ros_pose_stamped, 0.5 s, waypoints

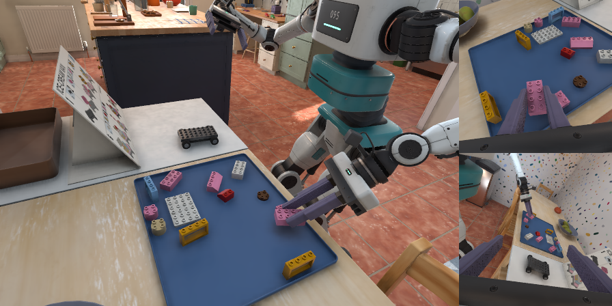R 426 -212 1033, 2 95 -31, 91 11 40, 128. L 406 443 798, 72 -12 -69, -16 -99 0, 31. Camera 642 804 1233, -19 -80 -57, -98 20 5
right_pose: {position: {x: 0.4263, y: -0.2121, z: 1.0327}, orientation: {x: -0.444, y: -0.678, z: -0.498, w: 0.308}}
right_gripper: {position: 0.1280}
left_pose: {position: {x: 0.4059, y: 0.4429, z: 0.7979}, orientation: {x: 0.916, y: -0.075, z: 0.394, w: 0.032}}
left_gripper: {position: 0.0307}

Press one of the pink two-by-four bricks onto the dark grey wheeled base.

right_pose: {position: {x: 0.4266, y: -0.2120, z: 1.0327}, orientation: {x: -0.444, y: -0.678, z: -0.498, w: 0.308}}
left_pose: {position: {x: 0.5093, y: 0.2830, z: 0.8108}, orientation: {x: 0.918, y: -0.016, z: 0.396, w: 0.008}}
left_gripper: {position: 0.0002}
